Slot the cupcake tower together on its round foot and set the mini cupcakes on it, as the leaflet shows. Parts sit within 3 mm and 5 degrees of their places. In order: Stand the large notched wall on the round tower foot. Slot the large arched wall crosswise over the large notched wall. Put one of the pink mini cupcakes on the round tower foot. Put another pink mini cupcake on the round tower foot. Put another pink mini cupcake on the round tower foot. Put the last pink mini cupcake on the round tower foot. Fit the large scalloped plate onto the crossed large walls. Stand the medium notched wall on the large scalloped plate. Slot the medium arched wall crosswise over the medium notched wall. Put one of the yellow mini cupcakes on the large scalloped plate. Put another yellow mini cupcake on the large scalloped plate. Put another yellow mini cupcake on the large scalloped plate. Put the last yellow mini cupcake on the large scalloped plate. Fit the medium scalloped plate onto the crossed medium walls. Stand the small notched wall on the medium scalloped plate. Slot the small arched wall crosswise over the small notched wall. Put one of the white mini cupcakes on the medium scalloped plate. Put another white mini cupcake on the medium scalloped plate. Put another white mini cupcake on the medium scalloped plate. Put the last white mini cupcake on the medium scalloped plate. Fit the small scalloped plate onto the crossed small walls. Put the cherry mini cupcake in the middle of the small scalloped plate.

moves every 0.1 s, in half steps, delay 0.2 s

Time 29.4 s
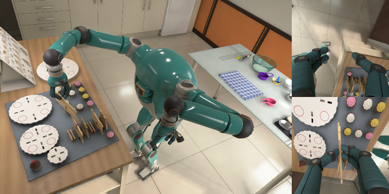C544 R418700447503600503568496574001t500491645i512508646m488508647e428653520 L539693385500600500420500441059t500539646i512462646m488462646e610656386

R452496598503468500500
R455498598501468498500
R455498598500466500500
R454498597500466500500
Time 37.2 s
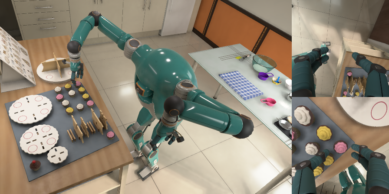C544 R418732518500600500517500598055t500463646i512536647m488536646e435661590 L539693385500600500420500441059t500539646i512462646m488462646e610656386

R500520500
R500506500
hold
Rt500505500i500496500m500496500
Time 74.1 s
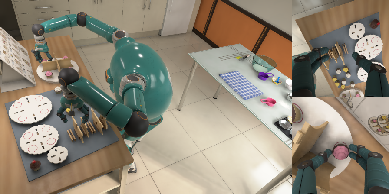C544 R353737561500600499406500533043t500469645i512529646m488530646e410675611 L443693408500600500402500482059t500539646i512462646m488462646e508656377

hold
Ri500501500
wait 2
R500472500 L493504502t500508500i500492500m500492500
R500442500 L485508506t500517500i500483500m500483500
R498414499 L481512507500498500500t500516500i500483500m500483500
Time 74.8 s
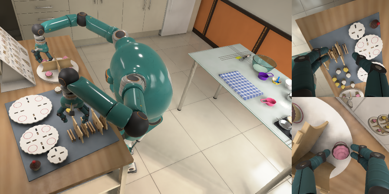C544 R353737561500600499406500533051t500465645i512534646m488534646e410675611 L443693408500600500402500482059t500539646i512462646m488462646e508656377

R499404494t500495500i500505500m500505500 L480514509i500489500m500489500
R504408480501506498500t500487500i500513500m500513500 L475514511500498500500
R507428467501512498500t500480500i500521500m500520500 L471516510500498500500t500502500
R504456464500522500500t500483500m500517500 L467518512500496500500
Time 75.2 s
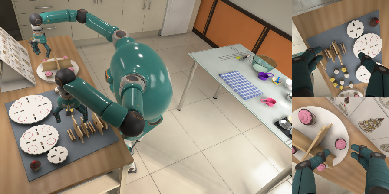C544 R353718561500600499406500533056t500463645i512536646m488536646e410669610 L439696410500600500402500481093t500555646i512445647m488445647e504656377

R503480471500534500500 L467518512
R505494473500538500500 L469518513500498500500
R504498470500538500500 L467518514499498502500
R502502466500538500500 L467518514500496503500
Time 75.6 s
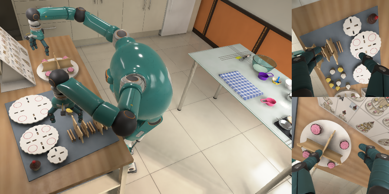C544 R354710554500600500414500551093t500444645i512555646m488554647e408665605 L432700412501600500402501479095t500557646i512445647m488445647e497656377

R504506464500538500500 L467520512
R505508463498538499500 L467520512500498500500
R505510460498538499500 L469518513500498500500
R505512460500538500500e492496475 L469518513500498500500
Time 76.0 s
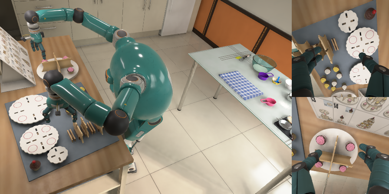C544 R355710546500600500432500573094t500444645i512555646m488555647e407664600 L425704415500600500403500477095t500557646i512445647m488445647e490657378

R506514458500538500500 L467518512500496500500
R506512458500538500500 L466520513
R505516460500538500500 L466522513500498500500
R503512459500538500500 L467518514499498502500
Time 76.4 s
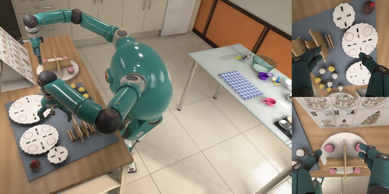C544 R356713537500600500455500589094t500444645i512555646m488555647e405664595 L418708418500600500403501475095t500557646i512445647m488445647e482657379

R506512458500538500500 L469518513499496502500
R506512458499536502500 L469518513
R506512458499536502500 L467518512500498500500
R505512460498538499500 L467520512500498500500
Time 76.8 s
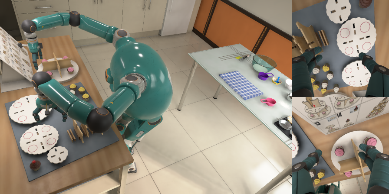C544 R357715529500600500482500598094t500444645i512555646m488555647e402665589 L411712421500600500404500473095t500557646i512445647m488445647e475659381

R506512458498538499500 L467520512502496501500e471502513
R506512458500538500500 L469518513
R505512460500538500500 L469516513500498500500
R504514457500538500500 L467518514500498500500
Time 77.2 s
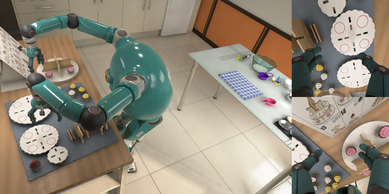C544 R359718520500600500510500600094t500444645i512555646m488555647e401666582 L404716424500600500404500471095t500557646i512445647m488445647e468660383

R504514457500538500500 L467520514499496502500
R505512460500538500500 L467520512
R506512461500538500500 L467520512500498500500
R506514458500538500500 L469518513500498500500
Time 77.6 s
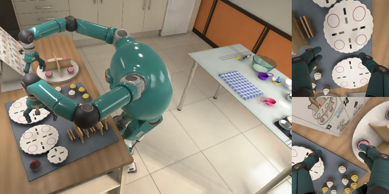C544 R359721512500600500534500594094t500444645i512555646m488555647e400667575 L398719426500600500405500469095t500557646i512445647m488445647e461662386

R504512457499538502500 L469518513500496500500
R506512458499538502500 L469518513
R505512460500538500500 L469520513
R505514460500536500500 L469518513499498502500
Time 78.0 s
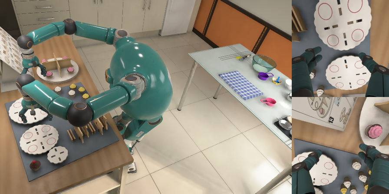C544 R361724502500600500562500578094t500444645i512555646m488555647e400669567 L390724429501600500406501467095t500557646i512445647m488445647e454665390

R506512458500536500500 L470518511499496502500
R506512458500538500500 L474518510
R506512458498538499500 L481518507500498500500
R505514460500538500500 L488516505
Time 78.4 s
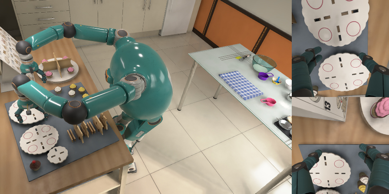C544 R362726494500600500579500561094t500444645i512555646m488555647e400670559 L384727432500600500406500466095t500557646i512445647m488445647e448667394

R504516464500534500500 L492516504
R503520471499526502500 L496514502
R501524483499516502500 L497510500
R501518493
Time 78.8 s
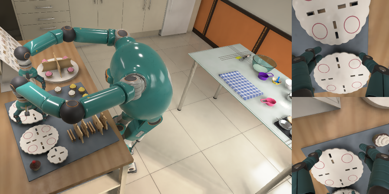C544 R363730485500600500594500534094t500444645i512555646m488555647e402672550 L381732433501600500406500465095t500557646i512445647m488445647e446669396

hold
hold
hold
R503514500 L501512506502500501500
R503526500501500498500 L500524510
